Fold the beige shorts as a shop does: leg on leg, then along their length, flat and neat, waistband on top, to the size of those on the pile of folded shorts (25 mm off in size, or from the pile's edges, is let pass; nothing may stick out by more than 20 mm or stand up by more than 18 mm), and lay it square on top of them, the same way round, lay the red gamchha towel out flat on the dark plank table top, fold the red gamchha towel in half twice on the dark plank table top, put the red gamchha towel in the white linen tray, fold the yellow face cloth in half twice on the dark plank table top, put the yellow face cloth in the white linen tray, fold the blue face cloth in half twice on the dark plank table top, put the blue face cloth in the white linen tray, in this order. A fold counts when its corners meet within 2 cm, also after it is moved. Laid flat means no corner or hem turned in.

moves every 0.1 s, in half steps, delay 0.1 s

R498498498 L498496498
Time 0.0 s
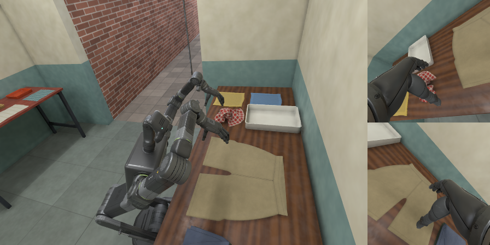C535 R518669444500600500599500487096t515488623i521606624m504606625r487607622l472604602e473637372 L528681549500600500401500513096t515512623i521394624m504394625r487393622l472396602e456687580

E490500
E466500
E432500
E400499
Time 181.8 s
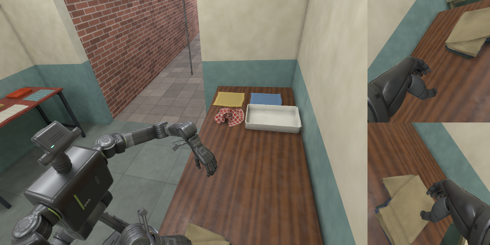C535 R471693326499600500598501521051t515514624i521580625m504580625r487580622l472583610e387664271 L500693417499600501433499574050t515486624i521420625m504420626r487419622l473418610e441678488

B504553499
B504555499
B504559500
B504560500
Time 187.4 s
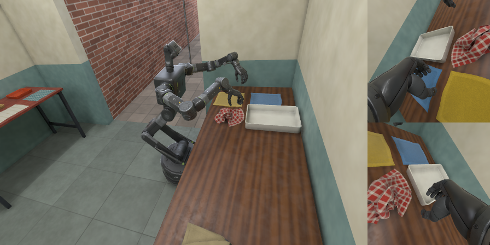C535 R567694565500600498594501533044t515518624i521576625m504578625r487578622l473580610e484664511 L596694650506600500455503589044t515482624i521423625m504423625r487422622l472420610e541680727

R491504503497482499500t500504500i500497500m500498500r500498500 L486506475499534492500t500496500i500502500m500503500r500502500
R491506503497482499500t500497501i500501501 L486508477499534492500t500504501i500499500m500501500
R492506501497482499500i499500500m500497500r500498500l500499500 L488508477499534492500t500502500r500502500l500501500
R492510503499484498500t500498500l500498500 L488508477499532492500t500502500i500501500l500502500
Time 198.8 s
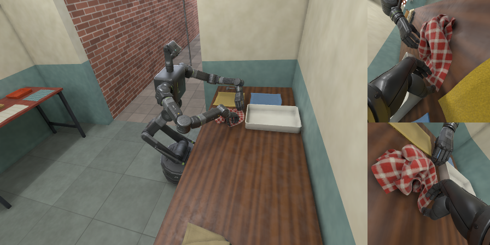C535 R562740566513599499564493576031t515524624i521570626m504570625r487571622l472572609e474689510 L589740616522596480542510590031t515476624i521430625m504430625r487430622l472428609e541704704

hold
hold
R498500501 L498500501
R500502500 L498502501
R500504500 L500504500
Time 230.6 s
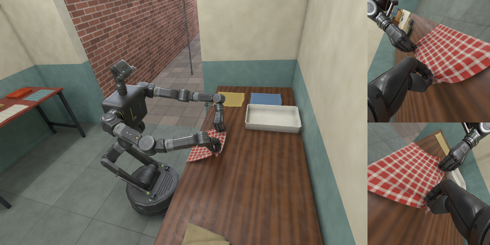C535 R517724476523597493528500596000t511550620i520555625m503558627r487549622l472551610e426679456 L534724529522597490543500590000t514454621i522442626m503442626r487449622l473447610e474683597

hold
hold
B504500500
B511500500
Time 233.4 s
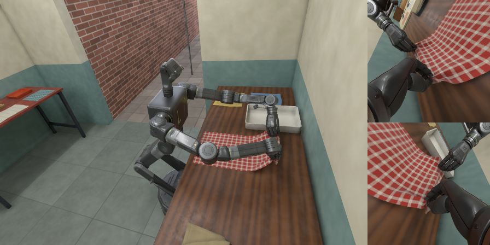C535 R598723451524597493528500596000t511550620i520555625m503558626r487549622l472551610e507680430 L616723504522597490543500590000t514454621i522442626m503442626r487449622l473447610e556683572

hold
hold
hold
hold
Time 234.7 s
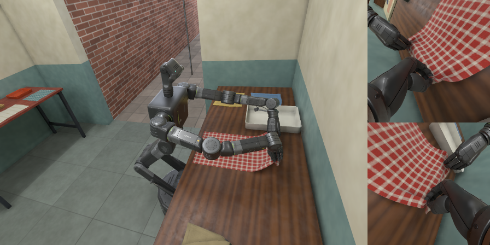C535 R601728451517595474529520594000t511550620i520555625m503558627r487549622l472551610e511677436 L618728503529595509540480589000t514454621i522442626m503442626r487449622l473447610e555680566

R502508499483502506500 L503510503515496495500t503489496i498512496m501507497
R497504499489502504500 L502504506509498497500t503485494i498514495m501508497
Rt508521489 L501500508506498498500t504484493m501509496
R496498495t506513494i500486494m502490495r500502500l500503500 L500498513t503490496i499511496m501507497r500498500l499498500
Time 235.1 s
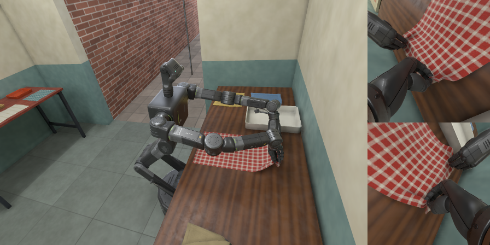C535 R602730451514592464529531591000t511550619i520555625m503558627r487549622l472551610e514675441 L619730503531593518538470588000t514454622i521442626m503441626r487449622l473447610e554678560

R495498491t505498501i501495498m501495497r500506500l500505500 L501498515t502502500i500505498m501503498r500494500l500495500
R494496487t504481505i500506500m501504499r501510500l499512500 L501498516t501515502i500495499m500495499r501489500l500489500
R491494486t503485505i499501500m501498498r500507500l500505500 L501496516t502511503i500500499m500501499r500494500l500495500
R492492488t503482503i499506500m501504499r500508500l501507500 L500494513t501514502i500495500m500495500r500492500l500492500
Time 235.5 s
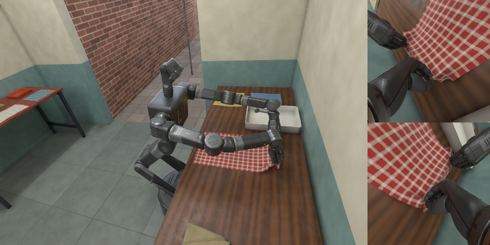C535 R601729449514592464529531590004t514540623i521559625m504559626r488557622l472559610e514675441 L619729505531593519537469588007t515462623i521440625m504439625r488441622l473440610e554678561

R493492492t500494501i500502500m500501500r500504500l501503500 L499492509t500506501i500497500m500498500r500496500l500496500
R493492492t500493500i500507500m500507500r500508500l500507500 L499490511t500508500i500492500m500492500r500492500l501492500
R493492492t499500500i500502500m500502500r500502500l500503500 L499490511t500501500i500498500m500498500r500498500l500498500
R492490490t500495500i500506500m500507500r500506500l500507500 L500490513t500505500i500495500m500494500r500494500l500494500
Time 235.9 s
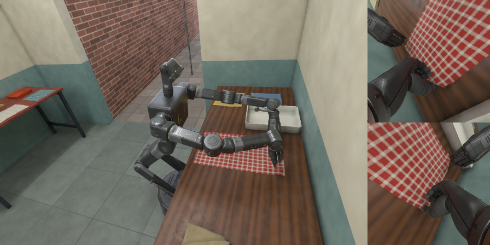C535 R601728447514592464529531591020t515529625i521564626m504564625r487565622l473565610e513675440 L620728507531593519537469588023t515473625i521434625m504434625r487434622l473432610e555678563

R492488490502502499500t500499500i500501500m500502500r500501500l500502500 L499488511t500502500i500498500m500498500r500498500l500497500
R490482491504504499500t500494500i500506500m500507500r500506500l500507500 L498482513496494501500t500507500i500493500m500493500r500493500l500492499
R489476493506508498500t500499500i500501500m500501500r500501500l500502500 L494476515494490500500t500502500i500498500m500499500r500499500l500498499
R487470492507512496500t500494500i500506500m500506500r500506500l500506499 L493472517492486501500t500506500i500494500m500494500r500494500l500494500
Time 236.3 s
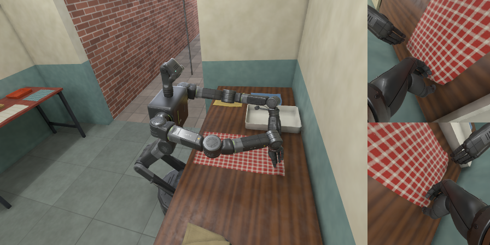C535 R599726445513593465531529590029t515525625i521569626m504569625r487569622l473571610e512675437 L620726509531593519535471589033t515477625i521429625m504429625r487428622l473426609e556677565

R485466492509514497500t500499500i500501500m500501500r500501500l500501499 L491466518490482501500t500502500i500498500m500498500r500498500l500499500
R480462492513516496500t500493500i500506500m500506500r500506500l500506500 L489462518487478504500t500507500i500493500m500493500r500493500l500494500
R480460492513518496500t500498500i500501500m500501500r500501500l500501500 L487462519487476504500t500502500i500499500m500499500r500499500l500499500
R478460492513520496500t500494500i500506500m500506500r500506500l500506500e472492461 L488462521486474503500t500506500i500494500m500494500r500494500l500494500
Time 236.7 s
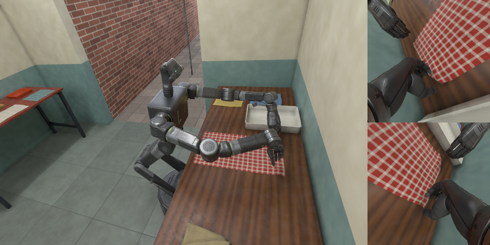C535 R597720444513595471541522589038t515521625i521573626m504574625r487574622l473576609e508674430 L619720513527595515524478595043t515482625i521424625m504424625r487423622l473422609e557680574

R479462494513522496500t500499500i500501500m500501500r500501500l500501500 L487460519486474503500t500502500i500499500m500499500r500498500l500498500
R477464495513522496500t500494500i500506500m500506500r500506500l500506500 L486462520487474504500t500505500i500495500m500495500r500495500l500495500e499502547
R477466495513522496500t500494500i500506500m500506500r500506500l500505500 L485466518487474504500
R477470495511522496500m500505500l500505500 L485472518489474504500
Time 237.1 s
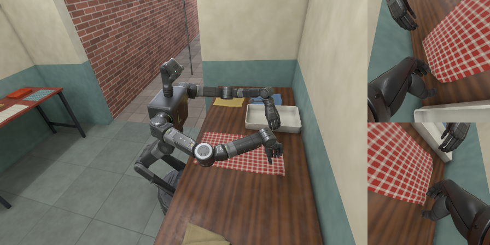C535 R593713443512597477554513583047t515516625i521578626m504579625r487578622l473581609e502673422 L616713516522597511507487599051t515486625i521420625m504420625r487419622l472417609e557681584

R476476498510520499500 L483476518491476503500
R474480498508520499500 L480480517492478503500
R472482499508520499500 L479482518492478503500
R470482499508520499500 L476484517493478504500
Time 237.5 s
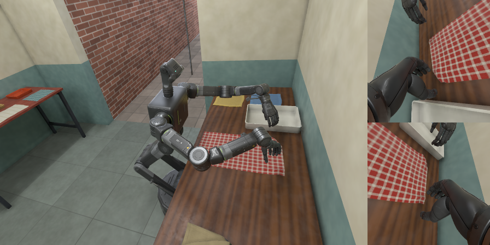C535 R588708442510598482565507575055t515512625i521582626m504582625r487582622l473584609e496673416 L613709519519598508491494599054t515488625i521418625m504418625r487418622l472416609e556683593

R468482500508520499500 L474482517493478504500
R465484501508522499500 L470482518495478504500
R463484504506522500500 L469484521495478504500
R461486505506522500500 L467486520495478504500
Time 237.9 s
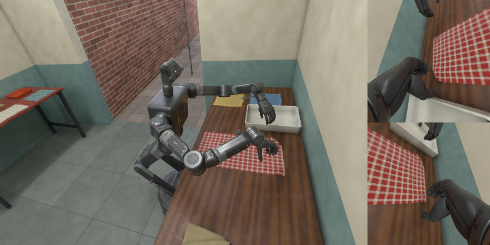C535 R582706442509599486576503565055t515512625i521582626m504582625r487582622l473584609e490674411 L608705523515599507476497597054t515488625i521418625m504418625r487418622l472416609e554684600

R460486505506522500500 L465488520495478504500
R458488506506524500500e465494478 L463486521495478504500
R456488506505524503500e468490479 L460488520496478506500
R454490507505524503500e466490480 L456490521497476505500
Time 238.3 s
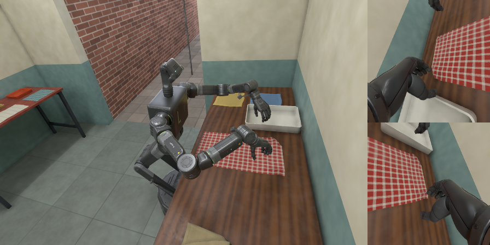C535 R574703443507599489585500553055t515512625i521582626m504582625r487582622l473584609e483673406 L601703526512599505461500592054t515488625i521418625m504418625r487418622l472416609e551686607

R454492509505522503500 L458494520497478505500
R461494509505520503500 L465492516497482503500
R470496506503514501500 L473496513499486504500
R484498503503508501500 L484498508
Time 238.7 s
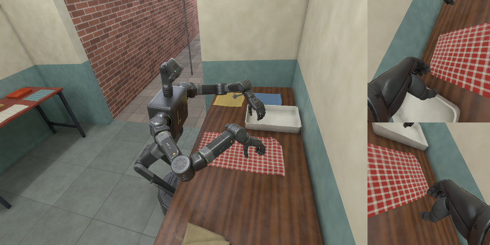C535 R566702445504600492592500540055t515512625i521582626m504582625r487582622l473584609e476672403 L594702530508600504449501586054t515488625i521418625m504418625r487418622l472416609e549687613

hold
R498498501
hold
hold
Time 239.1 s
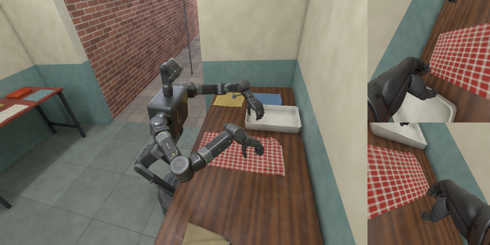C535 R565702445503600492593500538055t515512625i521582626m504582625r487582622l473584609e475672402 L593702530507600505447500585054t515488625i521418625m504418625r487418622l472416609e549687614

hold
L501496497498492501500
L508498491499482503500
L511500484500472506500
R498498501 L516502480501464508500
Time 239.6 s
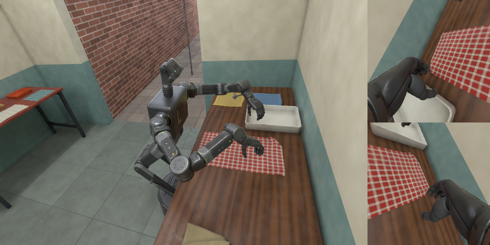C535 R565702445503600492593500538055t515512625i521582626m504582625r487582622l473584609e475672402 L593702529506600505441499581054t515488625i521418625m504418625r487418622l472416609e549687613

L518504477499460509500
L516504480498462507500
L516506480498464507500
L516508480500464506500
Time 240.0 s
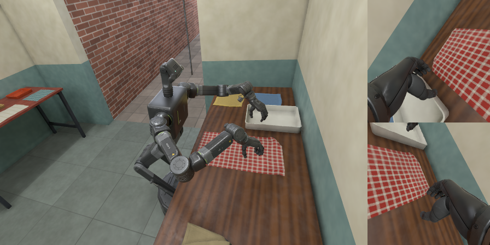C535 R565702445503600492593500538055t515512625i521582626m504582625r487582622l473584609e475672402 L597703525498600505422496563054t515488625i521418625m504418625r487418622l472416609e552686605

L516512480500466506500e511494465
L516514480500468506500
L515514482498470507500
L515516482498472507500
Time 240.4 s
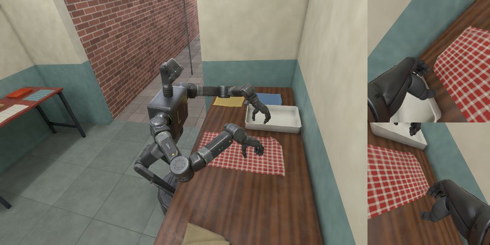C535 R565702445503600492593500538055t515512625i521582626m504582625r487582622l473584609e475672402 L600706521492600504410492543054t515488625i521418625m504418625r487418622l472416609e554686598

L516518484499474504500
L515520482499476504500
L513520483499478504500
L513522483499478504500
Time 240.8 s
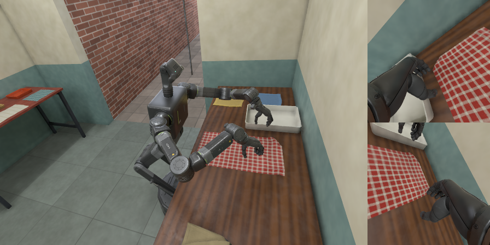C535 R565702445503600492593500538055t515512625i521582626m504582625r487582622l473584609e475672402 L603710517488599501404488527054t515488625i521418625m504418625r487418622l472416609e555687592

L513524483499480504500
L514526485499482504500
L514526485501486502500
L514526485501488502500
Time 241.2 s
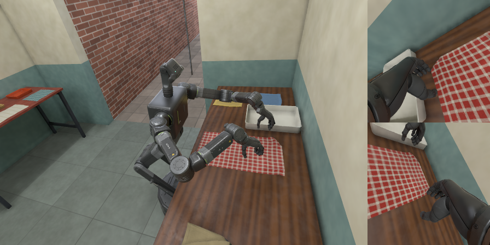C535 R565702445503600492593500538055t515512625i521582626m504582625r487582622l473584609e475672402 L606715513484599499402485514054t515488625i521418625m504418625r487418622l472416609e555688585

L514528485501488502500
L514530485499490503500
L514530485498492501500
L515530487
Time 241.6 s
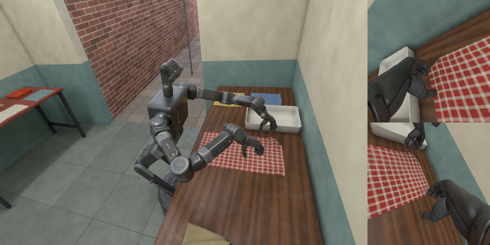C535 R565702445503600492593500538055t515512625i521582626m504582625r487582622l473584609e475672402 L609721510483598498402483507055t515488625i521418625m504418625r487418622l472416609e554689580

L513534487
L513536487500498500500
L513548487
L511554488
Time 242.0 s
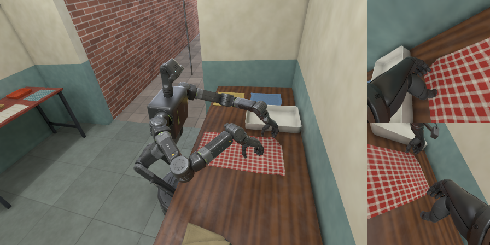C535 R565702445503600492593500538055t515512625i521582626m504582625r487582622l473584609e475672402 L612729507483598497402483505055t515488625i521418625m504418625r487418622l472416609e554691576

L508552491
L506538494499500498500
L503520497
hold
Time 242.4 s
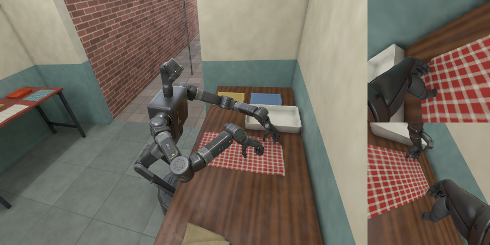C535 R565702445503600492593500538055t515512625i521582626m504582625r487582622l473584609e475672402 L614738505483598498402483505055t515488625i521418625m504418625r487418622l472416609e552694572

L499498503
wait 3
L499498503
L499500503
hold
L499502503
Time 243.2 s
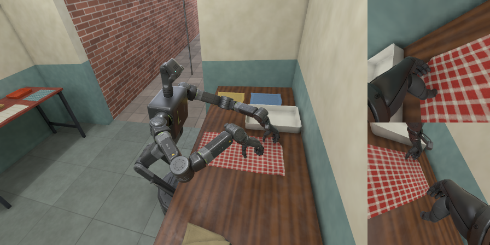C535 R565702445503600492593500538055t515512625i521582626m504582625r487582622l473584609e475672402 L614739505483599497402483505055t515488625i521418625m504418625r487418622l472416609e552695572

L498502501
L496502501
L496502501
L499500503
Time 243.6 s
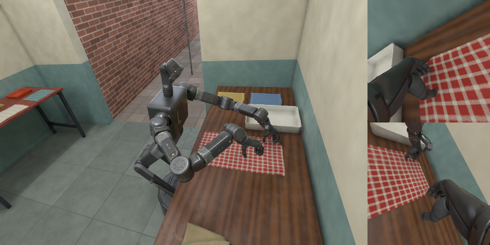C535 R565702445503600492593500538055t515512625i521582626m504582625r487582622l473584609e475672402 L614740505483599497402483505055t515488625i521418625m504418625r487418622l472416609e552695572

hold
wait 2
L494500500
L485500499
L478500497
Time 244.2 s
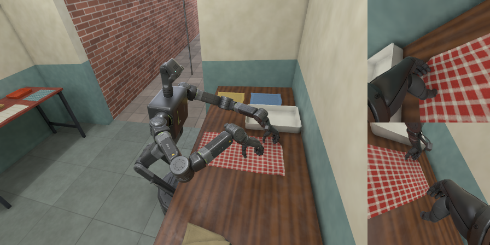C535 R565702445503600492593500538055t515512625i521582626m504582625r487582622l473584609e475672402 L614740504483599497402483505054t515488625i521418625m504418625r487418622l472416609e552695572

L475500496
L475500494
L475498494
L475498494
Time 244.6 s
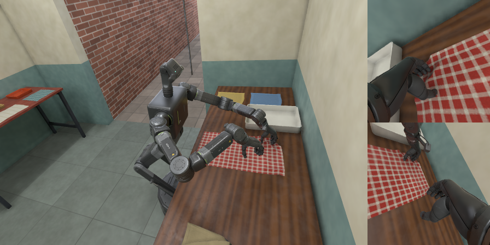C535 R565702445503600492593500538055t515512625i521582626m504582625r487582622l473584609e475672402 L610740503483599497401484505055t515488625i521418625m504418625r487418622l472416609e551697573

L477498495m501500500
L477498493
L477498493
L475498494
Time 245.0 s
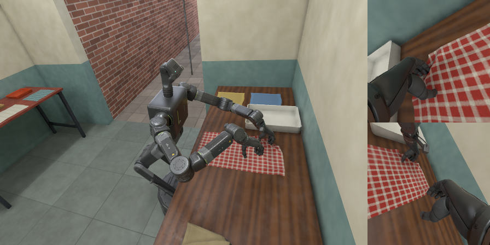C535 R565702445503600492593500538055t515512625i521582626m504582625r487582622l473584609e475672402 L605740502483599497402483505055t515488625i521418625m505418625r487418622l472416609e550698574

L475500494
L477502495m499500500
L475502494
L475502494
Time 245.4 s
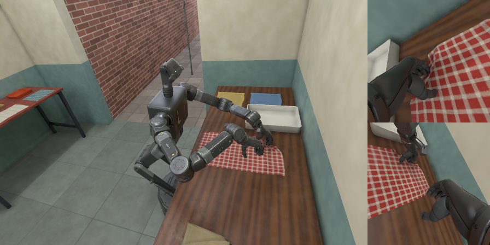C535 R565702445503600492593500538055t515512625i521582626m504582625r487582622l473584609e475672402 L601740500483599497401484505055t515488625i521418625m504418625r487418622l472416609e550700574

L475500494
L477500493
L475500494
L480500496m500501501
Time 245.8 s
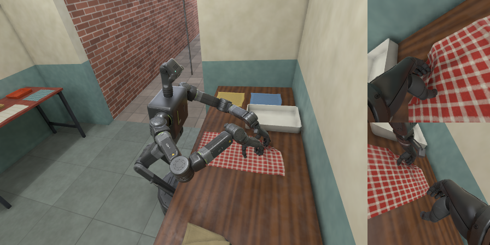C535 R565702445503600492593500538055t515512625i521582626m504582625r487582622l473584609e475672402 L596740498483599497401484505055t515488625i521418625m504418625r487418622l472416609e549701574

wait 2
L499500503
hold
Lm500499500
L499498503500500500500
L499496503503498495500m501499500
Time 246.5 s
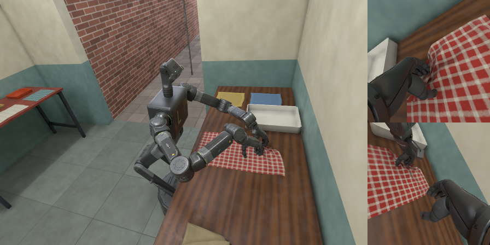C535 R565702445503600492593500538055t515512625i521582626m504582625r487582622l473584609e475672402 L594740498483599497401484505055t515488625i521418625m504419625r487418622l472416609e549702573

L497492503504496492500m501500501
L497488505504492488500
L499490504504490486500t500497500i500501500m500501500r500505500l500505500
L500496506504486486500t501490499i500505500m499503499r500506500l500506500
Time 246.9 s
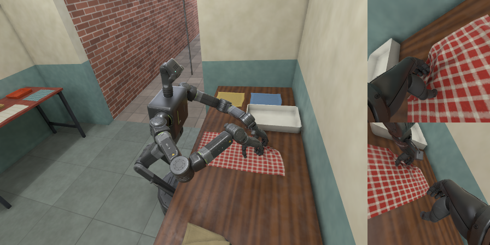C535 R565702445503600492593500538055t515512625i521582626m504582625r487582622l473584609e475672402 L594739498488599499401488502055t515488625i521418625m505418626r487418622l472416609e549702573

L501500508502484487500t500496500m499505499r500504500l500503500
L501502508500484487500t500495500m500503500r500504500l500504500
L500502506499488492500t501487498i500507499m500505499r500505500l500505500
L499502504499492496500t500498500i500504500m500504500r500502500l500502500
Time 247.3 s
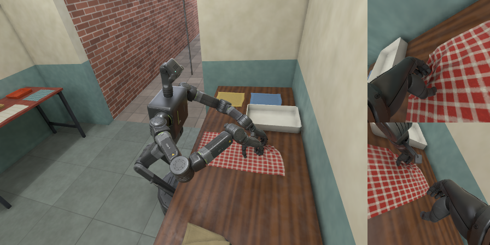C535 R565702445503600492593500538055t515512625i521582626m504582625r487582622l473584609e475672402 L594739499498600500400498491044t515482624i521423625m504422625r487423622l472421609e548703573

L499500503499496498500t500493499i500505500r500504500l500504500
Lt499505501i500499501r500499500l500499500
Li500499500
hold
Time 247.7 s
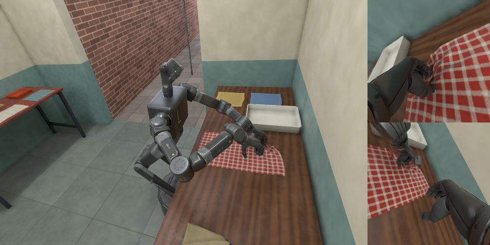C535 R565702445503600492593500538055t515512625i521582626m504582625r487582622l473584609e475672402 L595740499500600500401500488033t515475624i521428625m504426625r487428622l472426609e548703572

Lt500499500i500502500r500504500l500504500
Lt501493499i500504500m500502500r500507500l500506500
Lt500498500i500502500r500502500l500501500
Lt500495500i500503500r500503500l500503500
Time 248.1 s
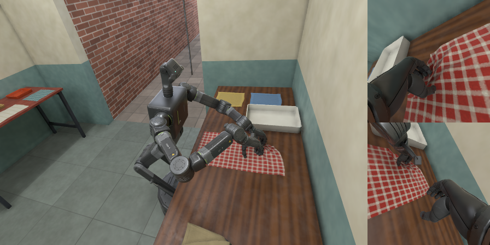C535 R565702445503600492593500538055t515512625i521582626m504582625r487582622l473584609e475672402 L594740499500600500401500488034t515477624i521429625m504427625r487430622l472428609e548703572

Lt501487497i500507498m500504499r500503500l500504500
Lt502473491i500514496m500508498
Lt503469487i499517495m500510497r500503500l500503500
L501500502t502479490i499513496m500508498r500504500l500503500
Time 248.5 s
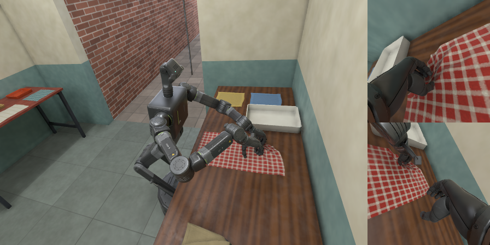C535 R565702445503600492593500538055t515512625i521582626m504582625r487582622l473584609e475672402 L594740499500600500401500488011t516461621i521437623m504432624r487433622l472432609e548703572

Lt502488495i499511497m500506499r500504500l500504500
Li500512496m501506499r500504500l501504500
Lt502489495i500513496m501507498r500504500l501504500
Lt502488494i500513495m500506498r500504500l500504500
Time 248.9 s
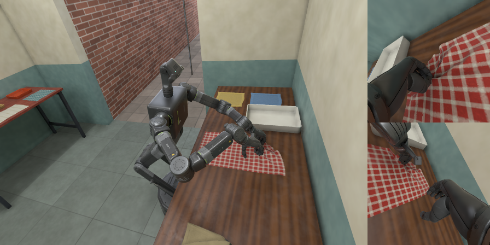C535 R565702445503600492593500538055t515512625i521582626m504582625r487582622l473584609e475672402 L595740499500600500401500488000t517449617i520442623m504439623r487438622l472436609e548703572

Lt502487494r500503500
Lt502486493i499514495m500505499r500503500l500503500
Lm500505499
Lt502485492i499516494m500505499r500502500l500502500
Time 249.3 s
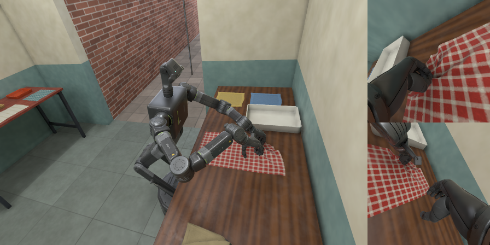C535 R565702445503600492593500538055t515512625i521582626m504582625r487582622l473584609e475672402 L595740499500600500401500488000t517449618i521442624m504442623r487442622l472440609e548703572

Lm500505499r500502500l500502500
Lt503485492i500517493r500502500l500502500
Lm501505498l500502500
Lr500502500l500502500
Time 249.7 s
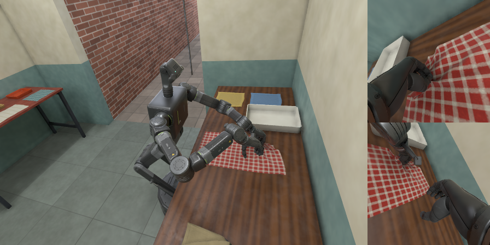C535 R565702445503600492593500538055t515512625i521582626m504582625r487582622l473584609e475672402 L595740499500600500401500488000t516448618i521443624m504445623r487445622l472443609e548703572

Lt503484491i499517493
hold
Lm500505498
Li499518493
hold
Lm500505498
Lm500506498r500501500l500501500
Lt503483491
hold
Li498518492
L499494503t503482490m501506498r500501500l500501500
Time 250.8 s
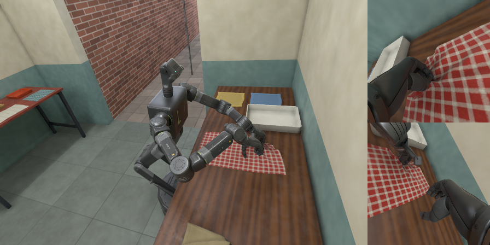C535 R565702445503600492593500538055t515512625i521582626m504582625r487582622l473584609e475672402 L595740499500600500401500488000t516448619i522444625m504446623r487448622l472446609e548703572

L499486503
L501474504i498519492
L503462503
L506456504t503481489r500501500l500501500
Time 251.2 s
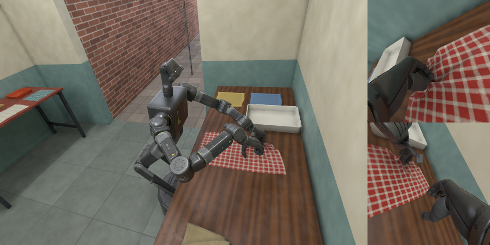C535 R565702445503600492593500538055t515512625i521582626m504582625r487582622l473584609e475672402 L595737499500600500401500488000t516448619i523444625m504446624r487448622l472447609e548703572

L505450503m500507497
L506450504
L508452504e512472498
L508452506m501506497
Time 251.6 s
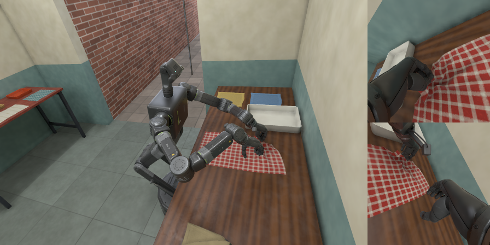C535 R565702445503600492593500538055t515512625i521582626m504582625r487582622l473584609e475672402 L596728500500600500401500488000t516447619i523444625m503447624r487449622l472447609e550699571

L509452508i497519492
L507456508
L506464506
L504474505t502488493i495507497r500501500l501501500
